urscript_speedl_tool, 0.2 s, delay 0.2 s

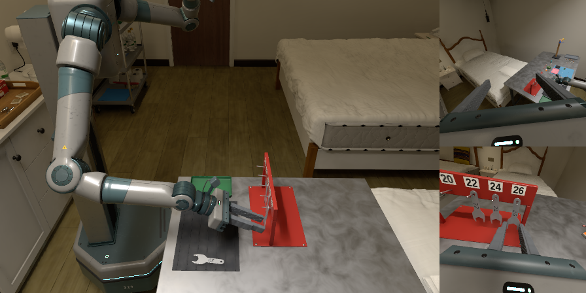R 123 771 688, 90 43 -3, -3 0 -100, 33. L 22 223 1337, 63 35 -70, -73 -4 -68, 128. Camera 833, 0 57 82, 100 0 0

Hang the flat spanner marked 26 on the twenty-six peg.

speedl(in_tool([-0.001, -0.002, 0.001, 0.01, -0.01, 0.00]), a=5) # right
rq_move(159) # right
speedl(in_tool([0.000, 0.000, 0.000, 0.00, 0.00, 0.00]), a=5) # left
rq_move(0) # left
